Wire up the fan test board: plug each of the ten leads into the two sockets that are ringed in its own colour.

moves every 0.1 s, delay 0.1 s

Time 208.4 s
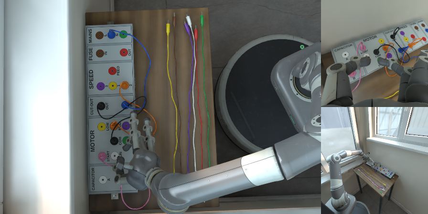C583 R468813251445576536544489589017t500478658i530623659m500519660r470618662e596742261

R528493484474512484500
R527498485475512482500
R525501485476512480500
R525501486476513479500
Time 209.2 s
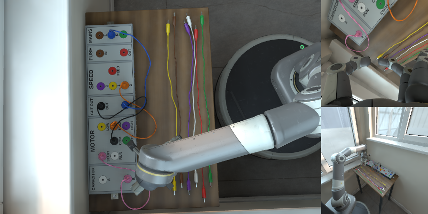C583 R494810235503598480579510561017t500478658i530623659m500519660r470619662e586738276

R522519488483513473500r500503497
R519529489485512474500
R515539491489509478500r500506495
R511544494492505484500
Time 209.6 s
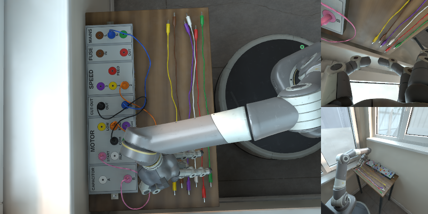C583 R503817229529586458589492546017t500478658i530623659m500519660r470618663e579742277

R506537497496502492500
R503523500499501498500
R501510501
hold
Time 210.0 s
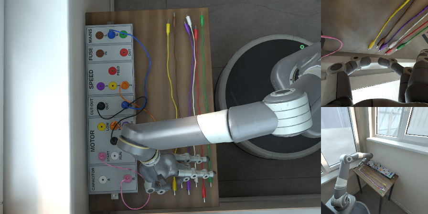C583 R507832227539578451589482542017t500479658i530623659m500519660r470624658e573747275

R499500500500500500500
R500500500
R500502500
R500507500503500501500
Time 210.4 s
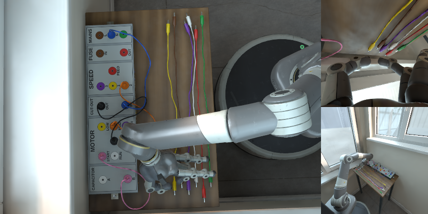C583 R507833227539578450589483542017t500479658i530623659m500519660r470624657e572747275

R500514500505499503500
R500519499504499502500
R500520499503500501500
R500517500
